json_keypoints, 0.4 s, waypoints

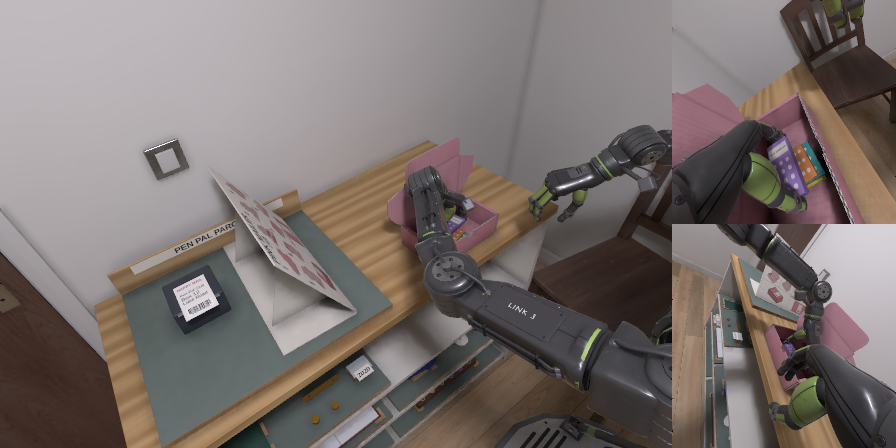R 384 -173 129, 14 13 -98, 69 69 19, 40, tips 15 19 124, 24 74 125, 7 74 126, -10 40 66, -22 39 60. L 579 -66 44, 0 1 -100, -10 99 1, 88, tips 15 3 125, 24 -101 126, 6 -99 125, -10 -43 56, -22 -42 51. Base. Camera 95 608 785, 63 -41 -66, -62 -77 -12
{"right": {"points": [366.9, -188.0, 246.9, 363.1, -193.4, 123.4, 404.6, -151.9, 134.7], "thumb": [15.2, 19.4, 124.3], "index": [23.6, 74.3, 125.3], "middle": [6.6, 74.2, 125.5], "ring": [-9.9, 40.0, 66.4], "little": [-21.6, 38.9, 60.0]}, "left": {"points": [578.9, -67.1, 164.0, 573.6, -12.3, 44.4, 584.5, -119.9, 43.5], "thumb": [15.1, 3.1, 124.9], "index": [23.7, -100.7, 125.9], "middle": [5.9, -99.3, 125.4], "ring": [-10.4, -42.6, 56.0], "little": [-22.0, -41.9, 50.5]}, "base": [0.0, 0.0, 0.000]}

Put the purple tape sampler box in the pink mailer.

{"right": {"points": [366.8, -187.8, 246.7, 362.9, -193.4, 123.1, 404.6, -151.7, 134.6], "thumb": [15.2, 19.3, 124.4], "index": [23.6, 75.2, 125.3], "middle": [6.6, 74.3, 125.1], "ring": [-9.8, 40.1, 66.8], "little": [-21.4, 39.0, 60.1]}, "left": {"points": [577.3, -65.9, 164.0, 572.3, -18.8, 44.3, 582.7, -111.0, 43.6], "thumb": [15.0, -8.7, 125.6], "index": [23.3, -95.5, 127.0], "middle": [6.3, -95.3, 125.9], "ring": [-10.2, -42.4, 56.2], "little": [-21.6, -41.9, 50.5]}, "base": [0.2, -0.5, 0.001]}
